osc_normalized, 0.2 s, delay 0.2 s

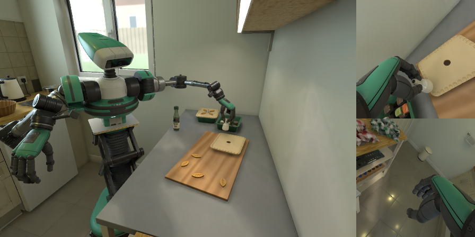R 520 -349 176, 0 0 -100, 78 -63 0, 40, tips 15 19 124, 21 74 125, 4 74 126, -12 75 122, -27 77 109. L 434 572 126, 0 0 -100, -89 -46 1, 8, tips 16 -33 124, 24 -55 125, 7 -57 125, -10 -43 56, -22 -42 51. Base. Camera 1139 -245 540, -78 51 -36, 55 84 0

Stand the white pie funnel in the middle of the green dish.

[0.000, 0.000, 0.000, 0.000, 0.000, 0.000, 0.17, 0.000, 0.000, 0.000, 0.000, 0.000, 0.000, 0.000, 0.000, 0.000, 0.000, 0.000, 0.000, 0.000, 0.000, 0.000, -0.161, 0.224, 0.006, -0.008, -0.003, -0.150, 1.00, 0.000, 0.000, 0.000, 0.000, 0.000, 0.000, 0.000, 0.000, 0.000, 0.000, 0.000, 0.000, 0.000, 0.000, 0.000, 0.000, 0.000, 0.000]
